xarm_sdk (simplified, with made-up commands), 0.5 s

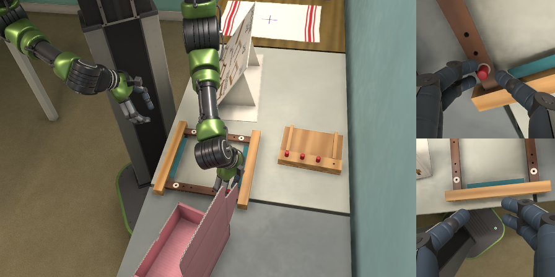R 203 -13 190, 26 43 -87, 84 -55 -2, 40, tips 0 -29 145, 12 28 147, -12 28 146. L 470 153 40, 5 -6 -100, -47 88 -8, 21, tips 0 20 145, 12 -18 147, -12 -19 147. Base. Camera 1054 -61 1008, -63 17 -76, 34 94 -6
right.set_servo_cartesian([203.1, -12.9, 189.7, -178.5, -29.9, 55.9])
right.set_gripper_position(268)
right.move_thumb(0.0, -29.1, 145.5)
right.move_index(11.5, 27.7, 146.7)
right.move_middle(-11.5, 27.9, 146.5)
left.set_servo_cartesian([470.3, 153.0, 39.8, -175.6, 0.6, -152.1])
left.set_gripper_position(144)
left.move_thumb(0.0, 20.2, 145.3)
left.move_index(11.5, -17.7, 146.6)
left.move_middle(-11.5, -18.7, 146.6)
base.move(0.0, 0.0, 0.0)

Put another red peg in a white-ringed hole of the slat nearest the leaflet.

right.set_servo_cartesian([234.5, -49.9, 189.0, -185.2, -29.5, 57.6])
right.set_gripper_position(272)
right.move_thumb(0.0, -29.4, 145.4)
right.move_middle(-11.5, 28.3, 146.4)
left.set_servo_cartesian([467.8, 255.4, 69.6, -175.5, 0.5, -145.3])
left.set_gripper_position(146)
left.move_thumb(0.0, 20.8, 145.5)
left.move_index(11.5, -19.2, 146.6)
left.move_middle(-11.5, -18.8, 147.0)
base.move(-0.1, 0.0, 0.0)
